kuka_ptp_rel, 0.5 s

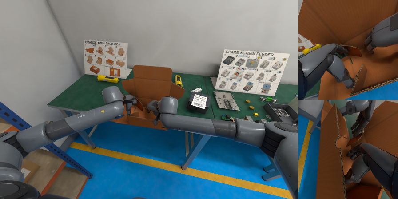R joints 63 40 -81 105 32 -52 39, 569 52 820, 22 -12 -97, 61 79 4, 70, tips 15 1 123, 27 87 124, 6 89 124, -16 90 121. L joints 27 63 -42 123 35 -68 68, 560 188 852, -1 -14 -99, -100 -7 2, 96, tips 12 12 121, 29 -105 124, 6 -108 124, -18 -107 120. Torso joints 593. Base. Head 9 43. Camera 129 14 1353, 72 12 -68, 16 -99 0

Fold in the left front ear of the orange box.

R: PTP_REL {A1 0.04, A2 -0.13, A3 -0.02, A4 -0.10, A5 0.01, A6 -0.07, A7 0.00}
R: GRIP(68.1)
R: SET_thumb({thumb_x -0.5, thumb_y -1.6, thumb_z -0.1})
L: PTP_REL {A1 2.82, A2 -5.01, A3 -3.12, A4 -0.69, A5 -3.22, A6 -3.64, A7 2.46}
L: SET_thumb({thumb_x 2.1, thumb_y 3.3, thumb_z -0.5})
L: SET_index({index_x 0.4, index_y -3.1, index_z -1.5})
SET_base({forward 0.0, left 0.0, turn_left -0.05})
